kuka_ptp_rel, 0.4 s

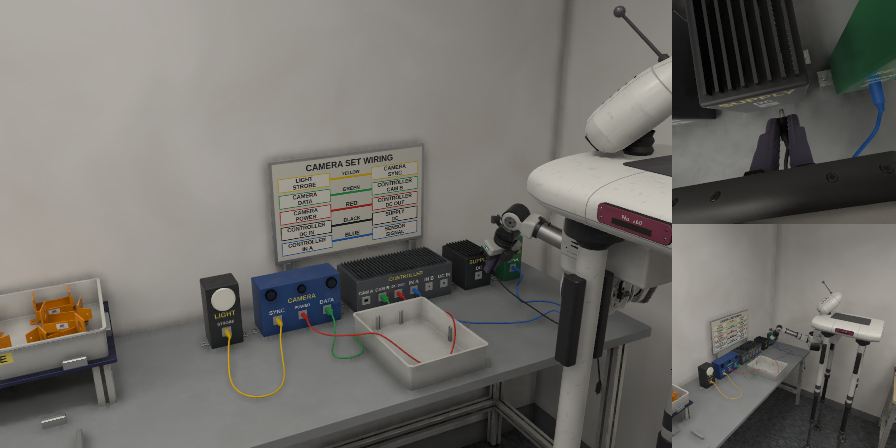R joints 71 71 -75 104 61 -84 26, 809 -182 80, 47 0 -88, 0 -100 0, 11. Torso joints 604. Base. Camera -620 946 838, 87 -37 -32, -40 -92 -3

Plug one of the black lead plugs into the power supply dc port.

PTP_REL {A1 -1.34, A2 -1.69, A3 -1.82, A4 -0.21, A5 -2.62, A6 1.20, A7 1.43}
GRIP(0.0)
